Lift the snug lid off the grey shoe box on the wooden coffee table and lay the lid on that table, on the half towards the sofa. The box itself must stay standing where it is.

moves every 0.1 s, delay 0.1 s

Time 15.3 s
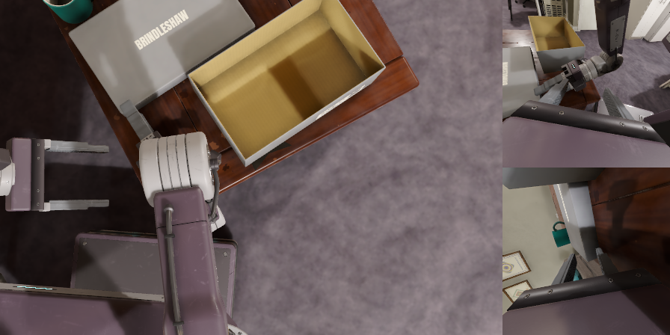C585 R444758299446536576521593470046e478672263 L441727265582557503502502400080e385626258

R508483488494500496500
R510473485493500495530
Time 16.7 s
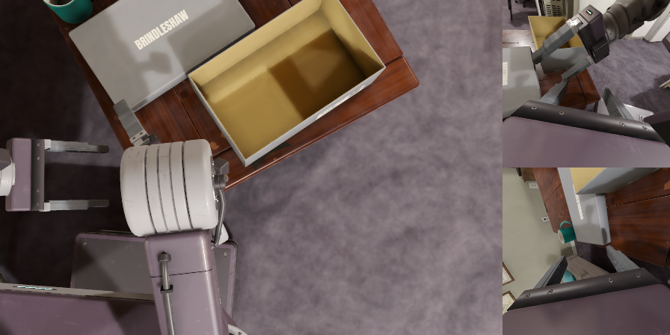C585 R451732290452556568531583454090e482632255 L441727265582557503502502400080e385626258

hold
hold
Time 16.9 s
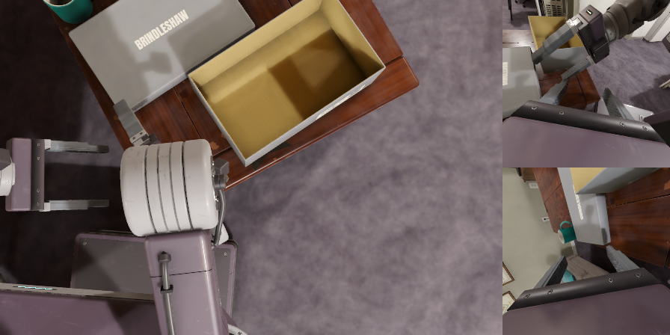C585 R451732290452556568531583454090e482632255 L441727265582557503502502400080e385626258

hold
hold
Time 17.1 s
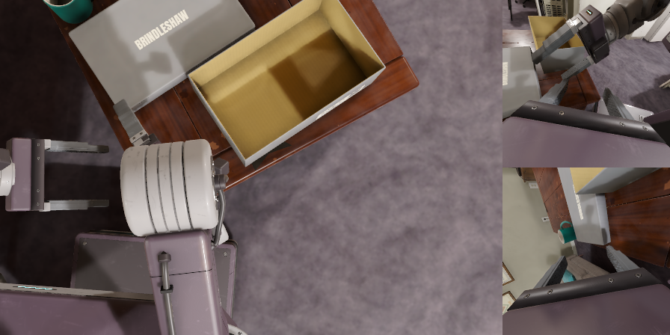C585 R451732290452556568531583454090e482632255 L441727265582557503502502400080e385626258

done
